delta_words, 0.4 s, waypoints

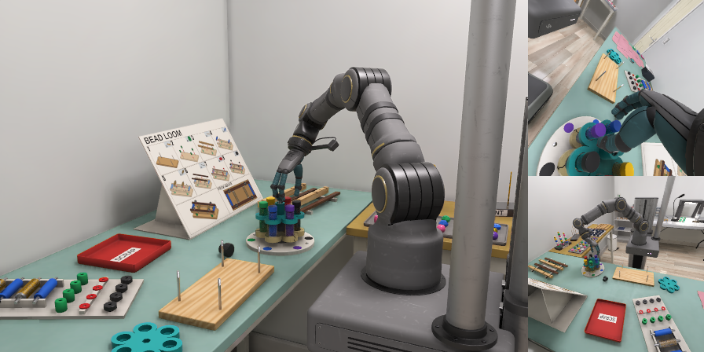R 61 356 1281, -1 100 1, -71 0 -70, 43, tips 13 11 105, 17 67 105, 3 67 106. Base. Camera 501, 0 23 97, 100 1 0

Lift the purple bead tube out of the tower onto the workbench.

R right 4 down 11 away 1 tipaway 0 close 1t500501500i500499500m500498499 B500500500
